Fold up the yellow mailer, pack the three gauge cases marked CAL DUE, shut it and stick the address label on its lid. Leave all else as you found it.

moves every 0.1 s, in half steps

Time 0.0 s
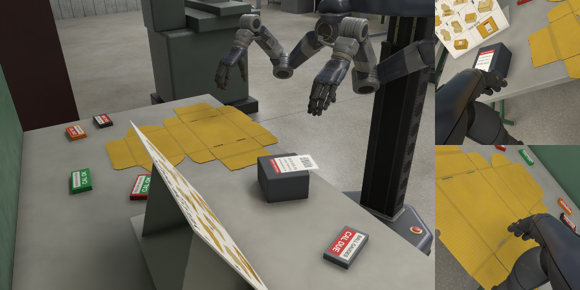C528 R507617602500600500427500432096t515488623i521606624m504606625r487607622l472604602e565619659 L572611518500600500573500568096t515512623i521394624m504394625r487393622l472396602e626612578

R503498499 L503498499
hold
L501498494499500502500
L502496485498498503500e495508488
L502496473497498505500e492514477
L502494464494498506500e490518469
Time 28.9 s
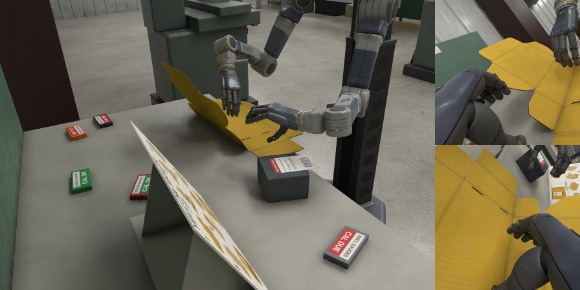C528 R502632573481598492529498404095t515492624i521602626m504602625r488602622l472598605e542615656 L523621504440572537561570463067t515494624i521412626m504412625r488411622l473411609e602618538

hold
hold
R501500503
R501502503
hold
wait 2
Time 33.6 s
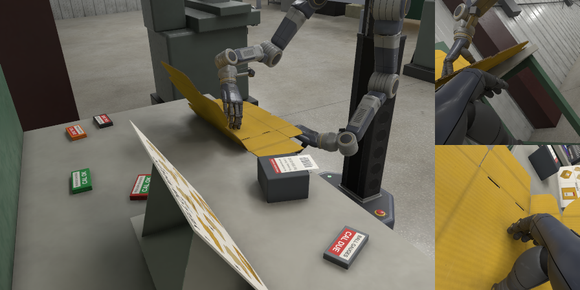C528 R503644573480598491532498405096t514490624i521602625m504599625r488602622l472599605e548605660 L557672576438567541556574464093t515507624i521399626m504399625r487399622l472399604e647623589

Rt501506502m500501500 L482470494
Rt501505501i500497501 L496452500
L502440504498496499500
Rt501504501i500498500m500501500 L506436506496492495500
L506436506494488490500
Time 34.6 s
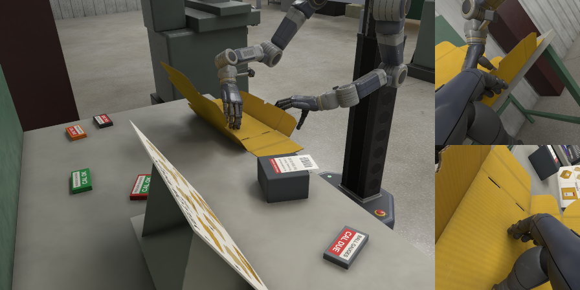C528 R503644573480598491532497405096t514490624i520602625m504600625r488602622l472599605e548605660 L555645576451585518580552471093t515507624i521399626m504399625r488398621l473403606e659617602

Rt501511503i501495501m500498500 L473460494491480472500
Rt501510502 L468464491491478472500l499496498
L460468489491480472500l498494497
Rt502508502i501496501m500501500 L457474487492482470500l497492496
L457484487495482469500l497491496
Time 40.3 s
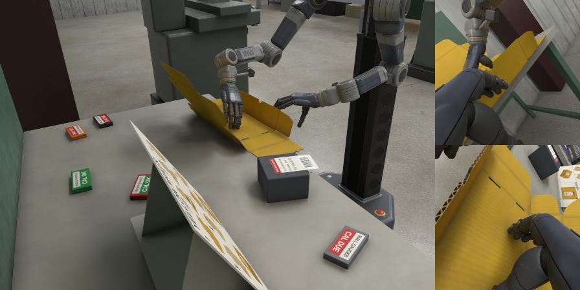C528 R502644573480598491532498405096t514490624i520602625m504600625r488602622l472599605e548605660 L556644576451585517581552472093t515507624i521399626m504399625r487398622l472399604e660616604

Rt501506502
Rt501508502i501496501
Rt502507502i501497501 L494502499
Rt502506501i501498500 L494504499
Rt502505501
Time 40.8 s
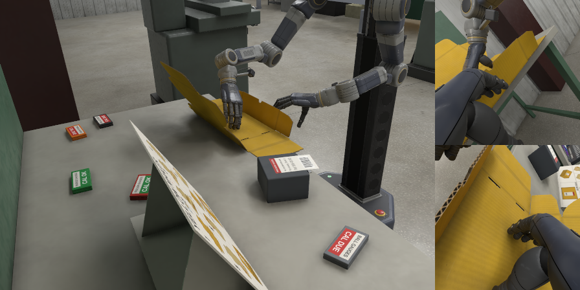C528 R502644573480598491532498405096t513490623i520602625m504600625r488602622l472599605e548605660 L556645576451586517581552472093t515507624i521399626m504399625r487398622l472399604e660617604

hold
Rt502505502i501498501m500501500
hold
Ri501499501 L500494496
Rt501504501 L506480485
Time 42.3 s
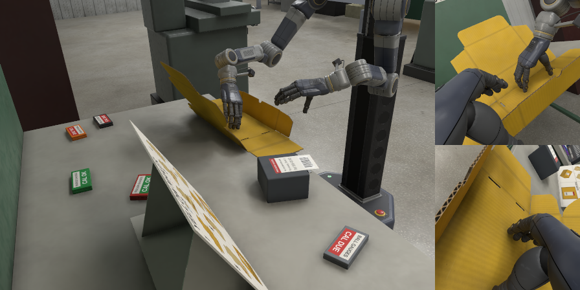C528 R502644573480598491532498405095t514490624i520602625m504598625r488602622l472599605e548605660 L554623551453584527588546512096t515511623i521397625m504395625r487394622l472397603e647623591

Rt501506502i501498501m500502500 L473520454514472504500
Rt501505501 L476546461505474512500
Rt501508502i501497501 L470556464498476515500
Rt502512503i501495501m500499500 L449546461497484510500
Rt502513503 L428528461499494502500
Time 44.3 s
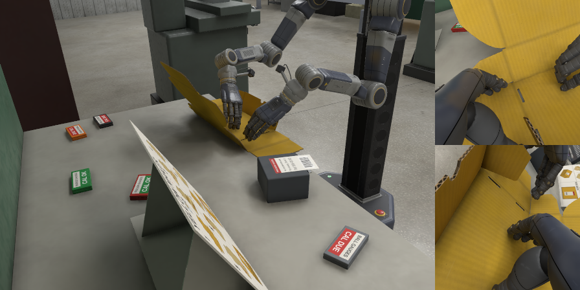C528 R502644573480598491532498405095t514490624i520602626m504598625r488602622l472599605e548605660 L527637534480591536588500547096t519511623i521396625m504394625r487393622l472395602e624621560

Rt501510502 L529506401503512499500t497501501
L502512404501514498500
Rt502508502i501497501 L468514416500516500500t498500500
Rt502507502m500501500 L433514440498514499500
Rt502506502i501498501 L419512481496510500500
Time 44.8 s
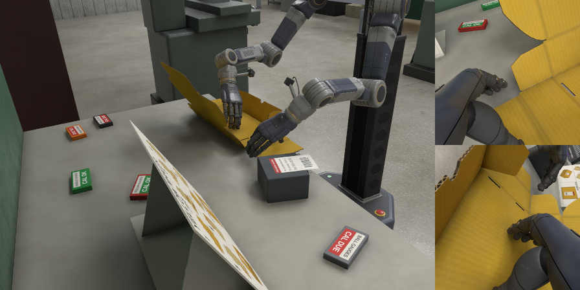C528 R502644573480598491532498405096t514490623i520601625m504599626r488602622l472599605e548605660 L525640511485591540594500535096t515512623i521396625m504394625r487393622l472395602e615613545

Rt501505502 L428508532492506498500
Ri501499500 L459506562490502497500
Rt501509502i501497500 L504502565492500498500
Rt501516503i501493501m500498500 L537502556494498499500
Rt501523504i500490502m500496500 L553504549496500500500
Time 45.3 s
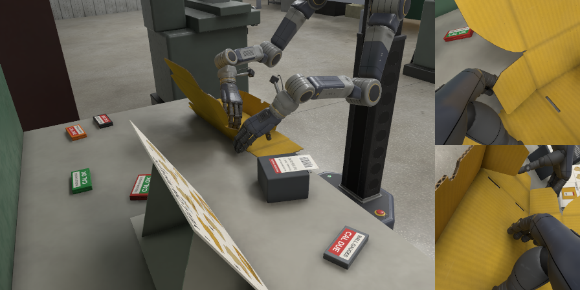C528 R502644572480598491532498405096t514489623i520602625m504600626r488602622l472599605e548605660 L519640523488593534594500533096t515512623i521395624m504394625r487393622l472395602e614615550

Rt501518503i501492502m500497500 L553502549498498499500
Rt501513503i501494502m501500500 L542500555498492499500
Rt502510502i501495501m500501500 L521500563497484498500i501499500
Rt501508502i501496501m500502500 L490500573499478497500
Rt501507502i501497501 L468500576501478498500i501498500
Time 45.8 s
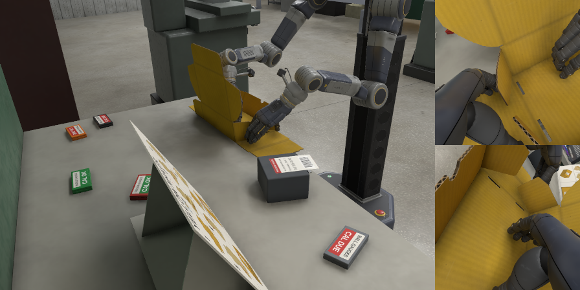C528 R502644573480598491532498405096t514490623i520602625m504598625r488602622l472599605e548605660 L527640539485594530590500544096t515512623i521394624m504394625r487393622l472395602e624622562

Rt501506502m500502500 L460504574
Ri501498501 L464506567
Rt501505502m500501500 L470506552500500500500t505500500
Rt501509502i501497501 L481504533i502499500
Rt502510503i501496501m500499500 Lt503502500
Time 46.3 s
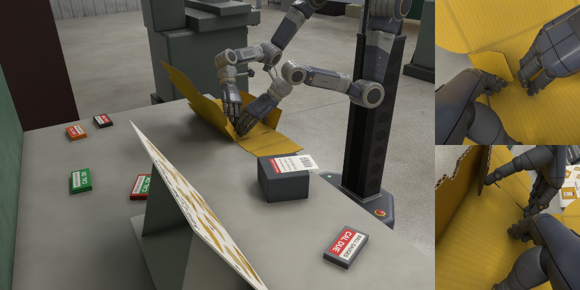C528 R502644573480598490532497405096t513490624i520602625m504600625r488602622l472599605e548605660 L519641553483594530587500549096t515511623i521395624m504394625r487393622l472395602e622621564

Lt502502500
hold
Rt502508502 Li500499500
Ri501496501
Rt502507502i501497501 Li499499500
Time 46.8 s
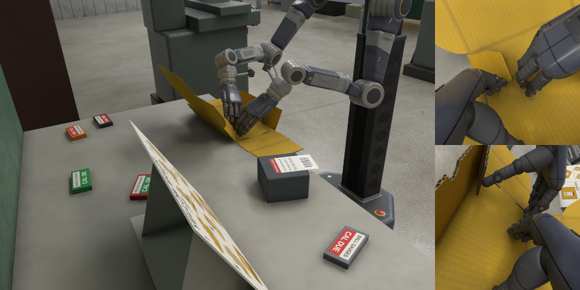C528 R502644573480598491532498405096t513490623i520602625m504599625r488602622l472599605e548605660 L519641554483594530587500549096t517512623i522394624m504394625r487393622l472395602e622621564

Rt502510502i501496501 Lt500502500
Rt502508502i501497501m500501500 Lt499502499
Rt502507502
Rt502506502i501498501 Li499499500
Rt502505502 Lt499501500
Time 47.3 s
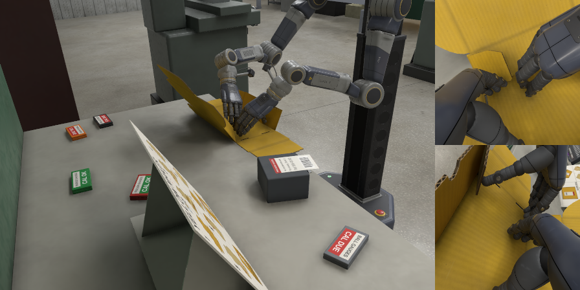C528 R502644573480598491532498405096t513490623i520602625m504600625r488602622l472599605e548605660 L519641554483594530587500549096t516513623i521394624m504394625r487393622l472395602e622621564

Rm500501500
Rt502508502i501497501
Rt502513503i501495501m500499500
Rt502519504i501491502m500497501 Lt499500500
Rt502522504i501490502m500496500
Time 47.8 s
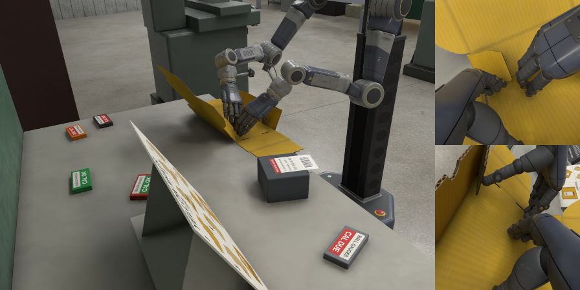C528 R502644573480598491532498405096t513490624i520602625m504599626r488602622l472599605e548605660 L519641554483594530587500549096t515512623i520395624m504394625r487393622l472395602e622621564

Rt502517503i501492502m500498500 Li501498499
Rt502516503
Rt502514503i501493502m500501500
Rt502511502i501495501
Rt502509502i501496501m500502500 Li501495498
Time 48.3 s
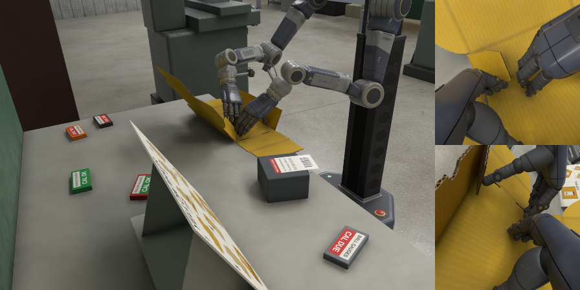C528 R502644573480598491532498405095t513490623i520602625m504598625r488602622l472599605e548605660 L519641554483594530587500549096t515512623i521398625m504394625r487393622l472395602e622621564

Rt502507502i501497501 Li501494498
Rt502506502m500502500 Li501493498
Ri501498501
Rt502505501 Li500496498
Rt502507502i501498501
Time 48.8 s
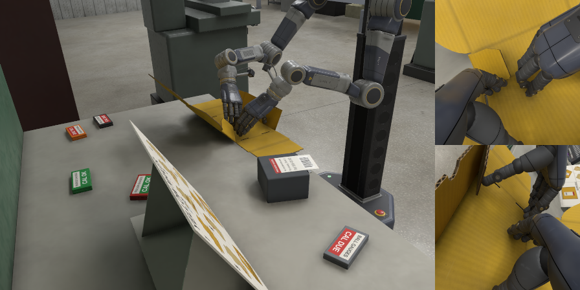C528 R502644573480598491532498405096t513489623i520601626m504600625r488602622l472599605e548605660 L519641554483594530587500549096t515512623i522394624m504394625r487393622l472395602e622621564

Rt502512503i501495501m500499500
Rt502516503i501493501m500498500 L497502501
Rt502513503i501494501m500499500 Li500495498
Rt502510502i501495501
Rt502508502i501496501m500501500
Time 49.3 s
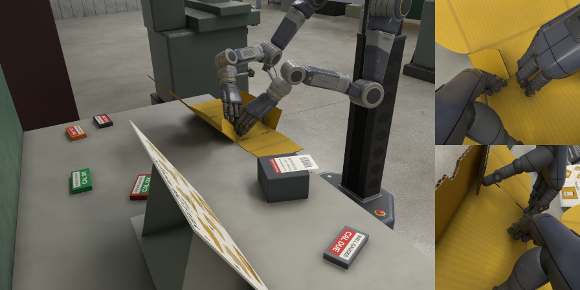C528 R502644573480598491532498405096t513490623i520602625m504598625r488602622l472599605e548605660 L519641554483594530587500549096t514512623i521394624m504394625r487393622l472395602e622621564

Rt502507502i501497501m500502500 Lt501501500
Rt502506502
hold
Rt502505502i501498501 Li500497499
Rt502508502i501496501
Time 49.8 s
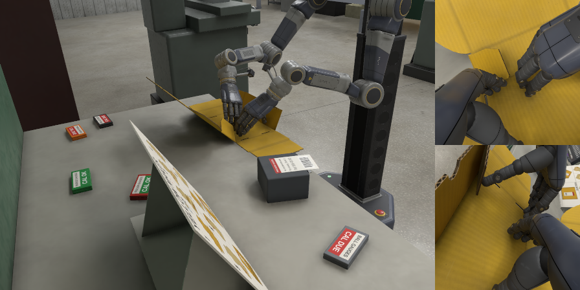C528 R502644573480598491532497405096t513490624i520602625m504600625r488602622l472599605e548605660 L519641554483594530587500549096t515512623i521393624m504394625r487393622l472395602e622621564

Rt502510502i501495501m500499500 L502502492
Rt502509502i501496501 L510502475
R501532505t502507502 L521496452i499499500
Rt502506502i501496501 L533488431i499500500
Rt502505502m501500500 L538470430
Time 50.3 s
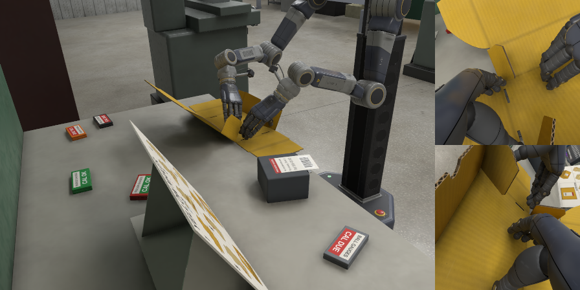C528 R502644573480598490532497405095t513492623i520603625m504600625r488602622l472599605e548605660 L525639542483594530587500549096t515513623i520392623m504394625r487393622l472395602e623622563

Rt502504502i501497501 L535440448i500501501
L527426469t500499500i501502501e488490470
Rt502504502 L517432482
Rm499501500 L509454492
L503478499
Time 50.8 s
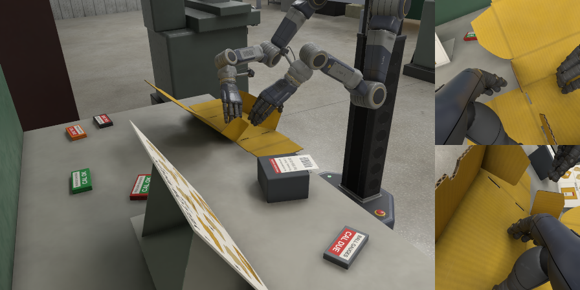C528 R502644573480598490532497405096t513490623i520602625m504601625r488602622l472599605e548605660 L531623536483594530587500549096t516512623i521394624m504394625r487393622l472395602e621620558

Rt502506502m499500500 L498494499
Rt502508502i501496501m500499500
Rt502509502 L498500499
hold
Rt502511502i501495501m500499500
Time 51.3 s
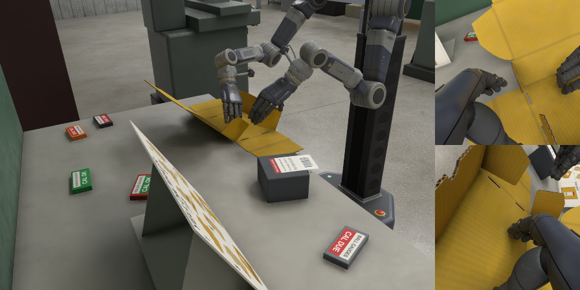C528 R502644573480598491532498405096t513489623i520602625m504600625r488602622l472599605e548605660 L531622536483594530587500549096t516512623i521394624m504394625r487393622l472395602e621619557

Rt502509502i501496501 L497502501
Rt502507502i501497501m500500501
Rt502506502m500501500
hold
Rt502505502i501498501
hold
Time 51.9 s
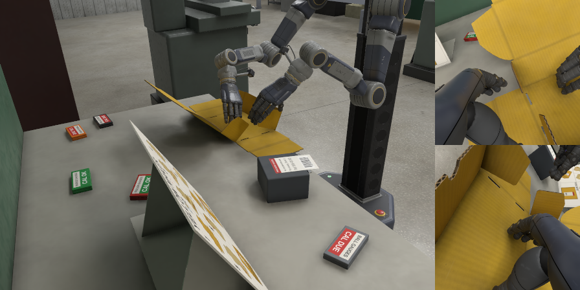C528 R502644573480598491532497405096t513490623i520602625m504600625r488602622l472599605e548605660 L531622536483594530587500549096t516512623i521394624m504394625r487393622l472395602e621619557

hold
Rt502507502i501497501
R501522510t502512503i501495501m500498500
R499504513t502513503i501494501
R499474518t502513503
R499434522t502508501i501495501
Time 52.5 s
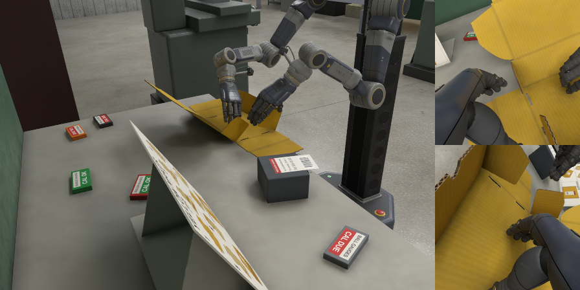C528 R502642574481598492532498405083t514500626i521597626m504599625r488602622l472599605e547605661 L530623536484594530587500549096t516512623i521394624m504394625r487393622l472395602e621620557

R500406528498502499500t501493498i500504499m500503500 L502496504499502502500
R502402533498508496500i500505499 L502496508497508501500
R503422539496516491500t500491498i500505499m500503500l500502499 L496496511492516502500i500501500l500501500
R503448543495524485500e501504526 L487496518489526503500
R503472546492528482500t500497500i500502500m500501500r500501500l500503499e511514529 L483496522486532504500i500501500m500501500r500501500
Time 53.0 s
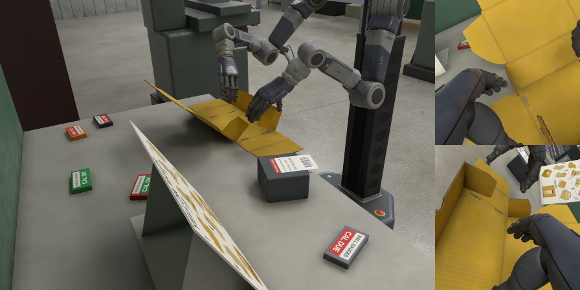C528 R502621584486599490521493402095t515492624i521602625m504602625r488602622l472601604e545604666 L529622538486595527593503538096t516512623i521395624m504394625r487393622l473397602e620619556

R503484546492530482500m500501500 L485496521486534504500l500502501
R507490543492530482500m500502500r500502500 L488496521486534504500t500499501r500501500l500502502
R507492543491530483500m500501500 L488496521486532504500
R507492543491530483500t500499500i500502499m500501500l500502499 L486494520485532505500i500501501m500501500r500501500
R505494542492530482500 L485496521485534505500l500499500
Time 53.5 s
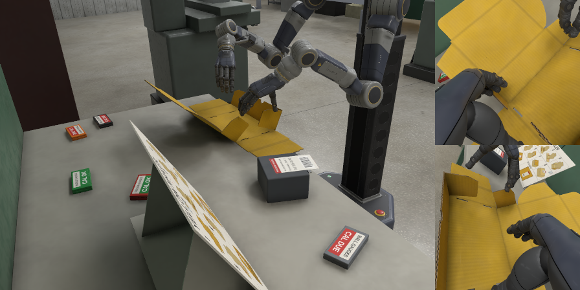C528 R503618595499599484490484402096t515490624i521601626m504603625r488604622l472601604e553611673 L524621543490598517599510506096t516511623i521395624m504395625r487395622l473398604e617617553

R505494542492530482500t500499500i500503499m500502500r500501500l500503499 L485496521486534504500m500501500
R507494543492530482500 L488496521486532504500t499499500
R507494543492530482500t500499500i500505499r500502500l500502499 L488494521486532504500i500501500m500501500r500501500
R509494544492530482500r500501500 L488494521486534504500
R509496544491530483500t500499500m500501500r500501500 L489494519485534505500t500499500m500501500l499499500
